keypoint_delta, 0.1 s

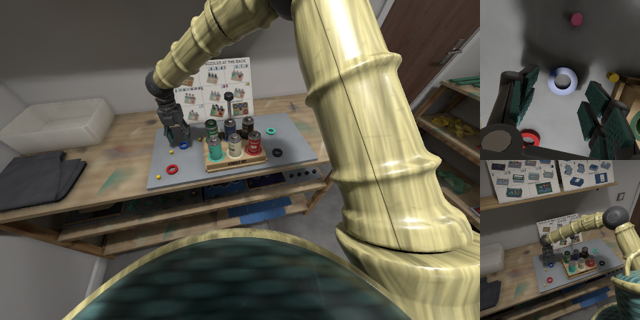R -271 480 546, 0 100 0, 100 0 9, 62. Camera 1379, 0 76 65, 100 0 0

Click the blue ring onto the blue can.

R501509500500500500500501500
